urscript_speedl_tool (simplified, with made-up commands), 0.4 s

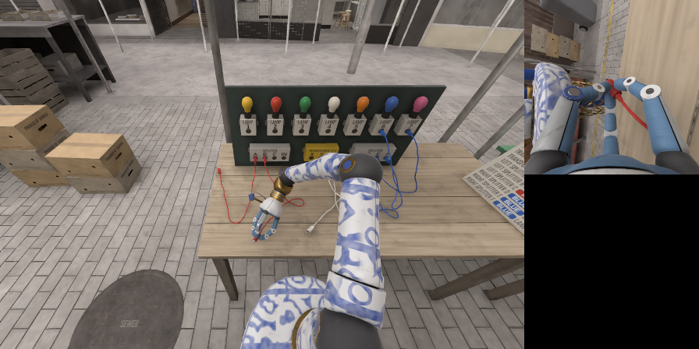R -16 705 368, -47 55 -69, 31 83 46, 10, tips 0 -10 146, 14 5 147, -14 5 147. Base. Head 0 46. Camera 774, 0 72 70, 100 0 0

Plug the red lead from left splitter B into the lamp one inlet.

speedl(in_tool([0.000, -0.108, -0.070, 0.00, 0.00, 0.00]), a=5)
rq_move(255)
set_thumb([0.000, -0.004, 0.003])
set_index([-0.002, 0.000, 0.000])
set_middle([0.001, -0.004, -0.002])
set_base([0.000, 0.000, 0.000])
set_head([0.00, 0.00])
